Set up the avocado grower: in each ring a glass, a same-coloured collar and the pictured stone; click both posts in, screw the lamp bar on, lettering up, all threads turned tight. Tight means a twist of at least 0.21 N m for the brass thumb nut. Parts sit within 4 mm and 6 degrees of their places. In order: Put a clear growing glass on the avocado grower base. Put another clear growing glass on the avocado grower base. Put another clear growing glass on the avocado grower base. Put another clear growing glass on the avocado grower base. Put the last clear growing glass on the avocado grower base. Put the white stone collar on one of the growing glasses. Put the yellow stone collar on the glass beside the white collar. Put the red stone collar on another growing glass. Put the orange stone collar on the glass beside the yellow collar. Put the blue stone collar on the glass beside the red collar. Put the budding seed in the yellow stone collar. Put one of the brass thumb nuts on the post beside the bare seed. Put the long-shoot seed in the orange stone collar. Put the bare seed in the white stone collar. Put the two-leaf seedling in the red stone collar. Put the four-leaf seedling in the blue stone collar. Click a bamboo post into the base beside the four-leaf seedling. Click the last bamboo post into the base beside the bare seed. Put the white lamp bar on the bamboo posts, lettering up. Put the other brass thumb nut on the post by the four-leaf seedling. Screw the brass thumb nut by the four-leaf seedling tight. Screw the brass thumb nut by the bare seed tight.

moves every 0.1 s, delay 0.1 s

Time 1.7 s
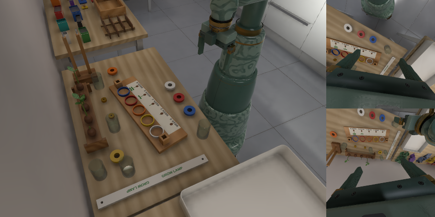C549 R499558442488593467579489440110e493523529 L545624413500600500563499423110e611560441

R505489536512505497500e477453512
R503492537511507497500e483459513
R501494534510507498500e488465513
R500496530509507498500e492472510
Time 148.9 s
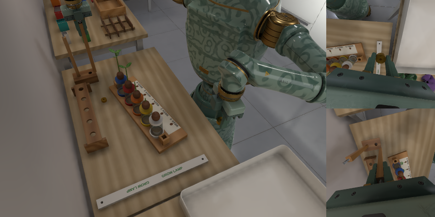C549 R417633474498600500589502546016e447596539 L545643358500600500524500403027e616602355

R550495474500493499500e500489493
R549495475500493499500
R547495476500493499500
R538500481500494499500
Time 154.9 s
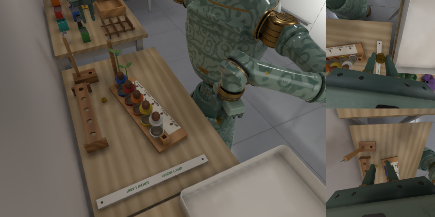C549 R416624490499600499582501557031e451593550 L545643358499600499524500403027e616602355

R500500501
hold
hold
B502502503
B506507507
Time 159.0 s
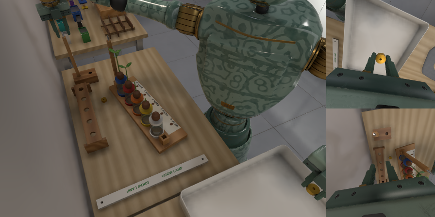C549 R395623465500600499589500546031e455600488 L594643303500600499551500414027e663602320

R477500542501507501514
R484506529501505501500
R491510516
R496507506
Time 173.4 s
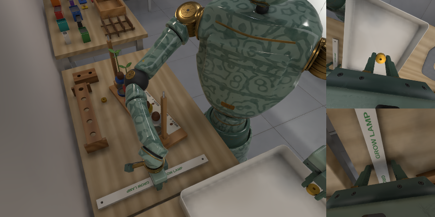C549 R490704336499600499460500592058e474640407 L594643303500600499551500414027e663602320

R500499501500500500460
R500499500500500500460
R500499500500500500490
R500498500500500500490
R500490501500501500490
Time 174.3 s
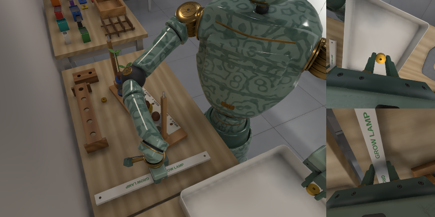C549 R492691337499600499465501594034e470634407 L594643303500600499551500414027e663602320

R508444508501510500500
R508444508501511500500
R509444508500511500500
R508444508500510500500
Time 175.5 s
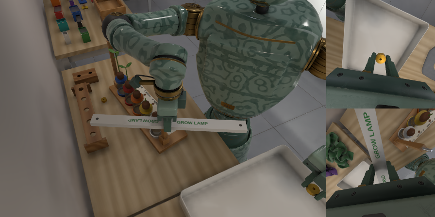C549 R504624349499600498512502599034e466584409 L594643303500600499551500414027e663602320

R532466530501513500500
R537481534500512500500
R540495537500512499500
R539511537501511499500e503491503
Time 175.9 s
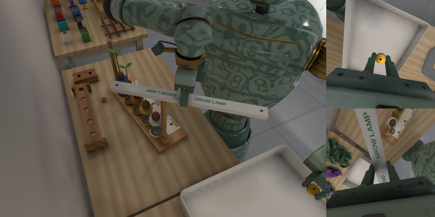C549 R519616362499600498530502595034e469571414 L594643303500600499551500414027e663602320

R537522535501511499500e503499497
R534531531501511499500
R531536528501510500500
R527539525500509500500
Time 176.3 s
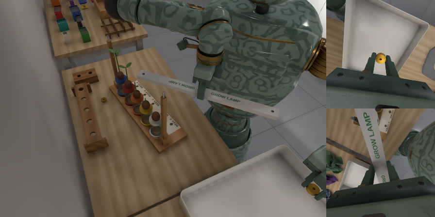C549 R533628375499600499544501590034e470572411 L594643303500600499551500414027e663602320

R523539522500508499500
R516532516500506499500
R510521510500504500500
R506510505
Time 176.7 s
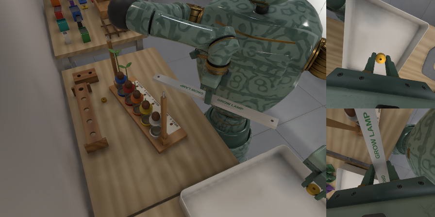C549 R540642382499600499553502585034e473575406 L594643303500600499551500414027e663602320

hold
R500500501
hold
R500499501
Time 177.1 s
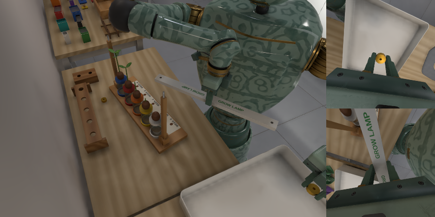C549 R540642382499600499553502585034e473576405 L594643303500600499551500414027e663602320

B496497501
B489490501
B480482500
B472475500
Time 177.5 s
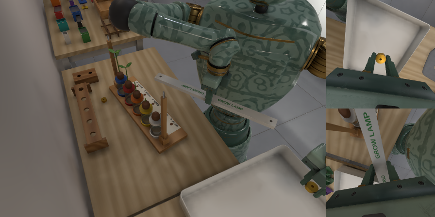C549 R540642387499600499553501585034e472576411 L593643308499600500551500414027e662603325

B466469500
B462466501
B459463501
B459463501
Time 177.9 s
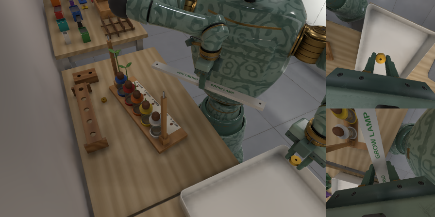C549 R536642408499600499553502585034e469576431 L590643329500600499551500414027e658602346

B460464500
B463467500
B469472500
B475478501
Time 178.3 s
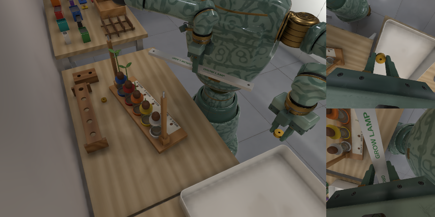C549 R532642429499600498552502585034e465576451 L586642350500600499551499414027e655602366

B483485501
B491492500
hold
hold
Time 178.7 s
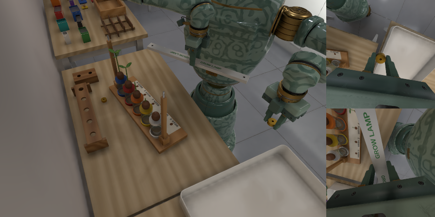C549 R531642435499600498552502585034e464576458 L585643356500600499551499414027e654602373

hold
hold
R493496500500501500500
R485492497500503500500
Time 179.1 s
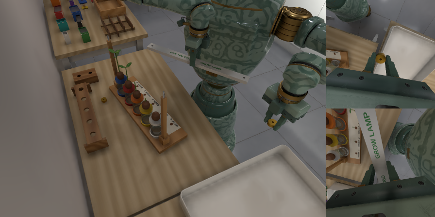C549 R531642435499600499553502585034e463576458 L585643356500600499551500414027e654602373

R474486493500506500500
R464481491500508500500
R458478490500508500500
R456478490500509500500
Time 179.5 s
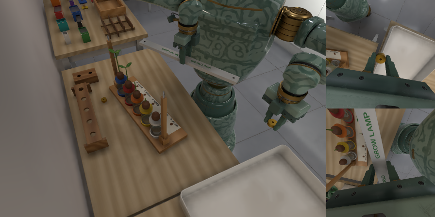C549 R514634431500600499562501578034e455574470 L585643356500600499551500414027e654603373

R456478489500509501500
R455478489500509501500
R455479489500509501500
R453480488500510500500
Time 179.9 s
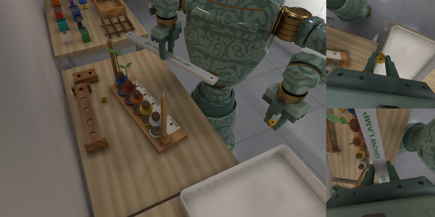C549 R498626426499600499571501571034e450574481 L585643356500600499551500414027e654603373

R453483488500510500500
R453485488500509501500
R454489489500509501500
R458494489499508501500
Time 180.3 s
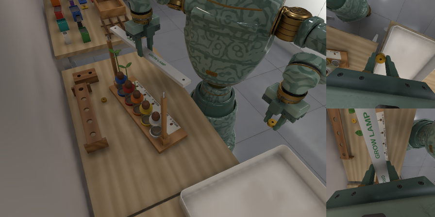C549 R476619421500600500581500559034e448574487 L585643356500600499551500414027e654602373

R472504493499505501500
R487511497500502501500
R496508499
hold
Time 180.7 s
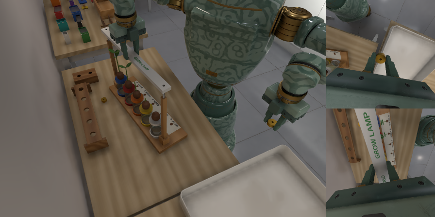C549 R470623420499600499582501557034e447577488 L585643356500600499551500414027e654602373

hold
R501500501
hold
R501501500
R501502500
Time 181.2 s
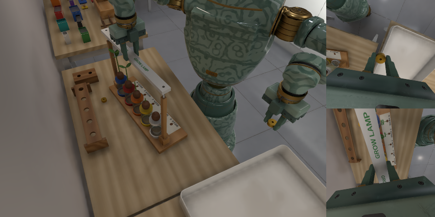C549 R470623420499600499582501557034e446577487 L585643356500600499551500414027e654602373

R501503500500500499500
R501503500
R500503500
R500503501
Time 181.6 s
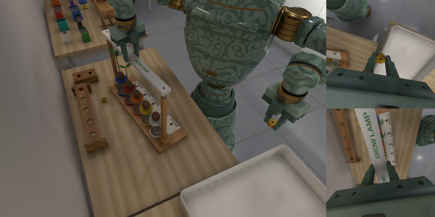C549 R470624419500600499582501557034e446578487 L585643356500600499551500414027e654602373

R500503501
R501503501
hold
hold
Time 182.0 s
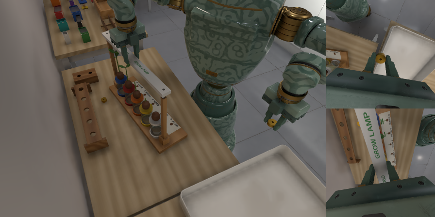C549 R470626419500600499582501557034e446579487 L585643356500600499551500414027e654602373

R500499500
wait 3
R501499502
hold
R500498502
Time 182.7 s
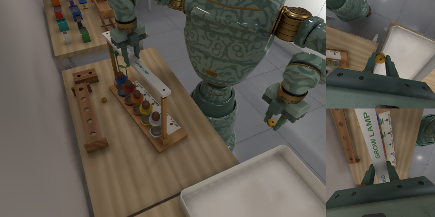C549 R471626420500600499582501557034e446579487 L585643356500600499551500414027e654602373

hold
hold
hold
R500501501
R501503501
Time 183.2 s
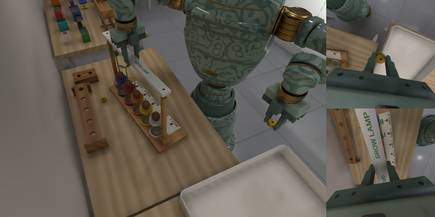C549 R470626420500600499582501557034e446579488 L585643356500600499551500414027e654602373

R501504501
R500504501
R500504501
R501505501
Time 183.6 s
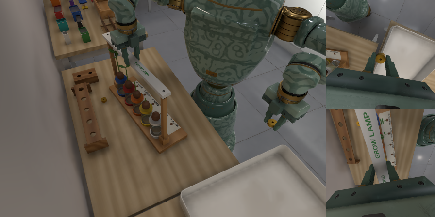C549 R470628420500600499582501557034e445581488 L585643356500600499551500414027e654602373

R501505501
R500504501
R500503501
R500502501
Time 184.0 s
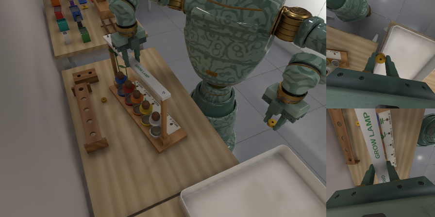C549 R470631420500600499583501556034e445582488 L585643356500600499551500414027e654602373

R500502501500500500511
hold
hold
hold
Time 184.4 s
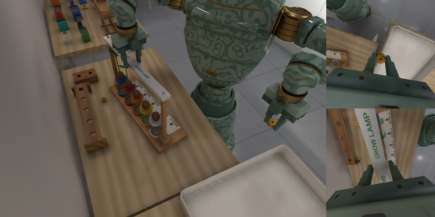C549 R470631420500600499583501556045e445582488 L585643356500600499551500414027e654602373

hold
hold
R501491501
R498482501499500500506
R484478501498500499500
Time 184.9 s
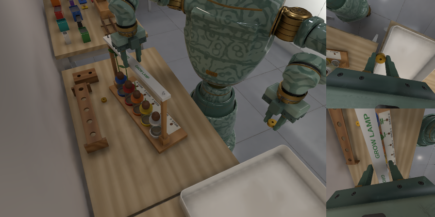C549 R470628420500600499583501556045e445580488 L585643356500600499551500414027e654602373

R468480502498499498500
R455490503497499497500
R450501504495499497500
R450514507495499497500
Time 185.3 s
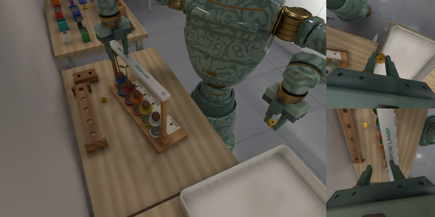C549 R453623421504600494582500558051e443583495 L585643356500600499551500414027e654603373

R454523510495499497500
R461533513495499497500
R469539515494499497500
R477544517495499498500
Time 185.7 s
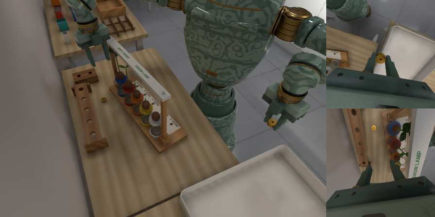C549 R437636426509599487581500559051e439595504 L585643356500600499551500414027e654603373

R483547517495499498500
R487548517496499497500
R488549517496499497500
R488549517496499497500
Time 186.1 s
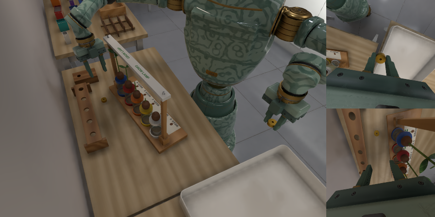C549 R430657433514597482580500560051e439605514 L585643356500600499551500414027e654602373

R488549517496499498500
R488549517496499498500
R488549517495499497500
R489547516495500497500
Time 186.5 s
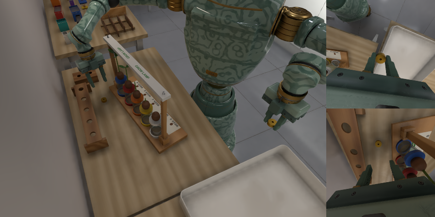C549 R425678440518595476579501562051e440612520 L585643356500600499551500414027e654602373

R490544515496500498500e501510503
R494534509
R499523502
R502511499500500500500
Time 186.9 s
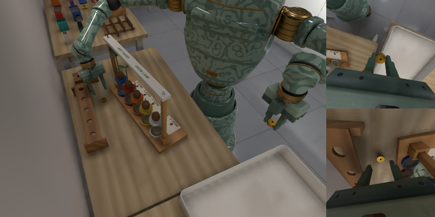C549 R422693443520594473578501562051e440616520 L585643356500600499551500414027e654603373

hold
R500499500
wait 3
R502507498
R504515496
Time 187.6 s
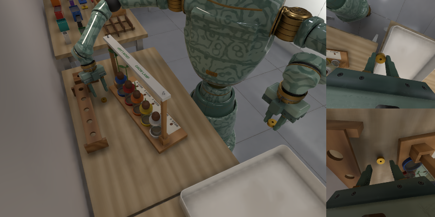C549 R422694443520594473578501562051e440616519 L585643356500600499551500414027e654602373

R505521494
R505522494
R504516496
R503510498
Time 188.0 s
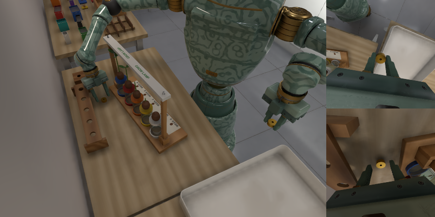C549 R424702441521594473578501562051e440620515 L585643356500600499551500414027e654603373

hold
R500501500
R500501500500500500469
hold
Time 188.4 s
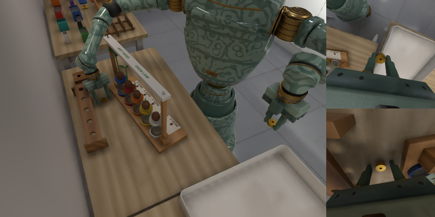C549 R425704440520594473578501562050e440621515 L585643356500600499551500414027e654603373

hold
hold
R500496500
R500487500
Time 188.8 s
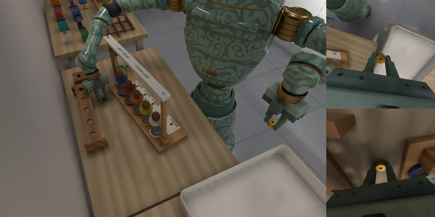C549 R425703440521594473578501562026e440620515 L585643356500600499551500414027e654603373

R500472500499501500490
R501457500500504500500
R500448500500506500500
R500444500500507500500
